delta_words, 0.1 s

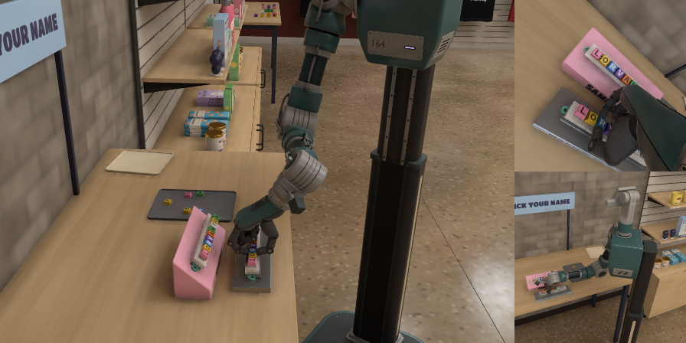R 1 643 994, 0 100 0, -100 0 2, 8, tips 19 31 106, 18 62 108, 7 45 62, -10 43 56, -22 42 51. Base. Camera 678, 1 41 91, 100 -2 0

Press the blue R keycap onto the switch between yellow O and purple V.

R up 10 away 1 open 4t500497501i500502500m500499501r500500500l501499501 B500500500
